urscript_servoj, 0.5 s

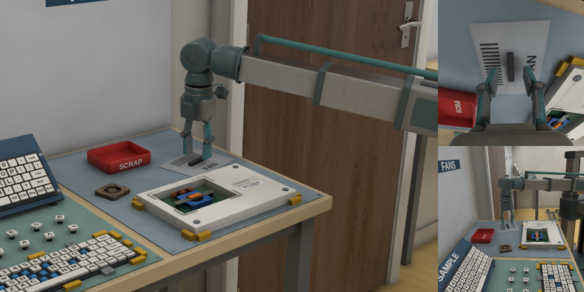R joints 90 97 153 153 0 -97 -75, 47 -762 33, 0 -1 -100, 27 96 -1, 42. Torso joints 502. Base. Camera 1542 -230 653, -89 -29 -36, -31 95 2
servoj([1.5754, 1.6916, 0.153, 0.153, 0.0003, -1.6861, -1.3006])
rq_move(144)
set_torso([0.502])
set_base([0.000, 0.000, 0.0000])

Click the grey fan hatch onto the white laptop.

servoj([1.5763, 1.6730, 0.153, 0.153, 0.0032, -1.6741, -1.3010])
rq_move(255)
set_base([0.000, 0.000, -0.0001])
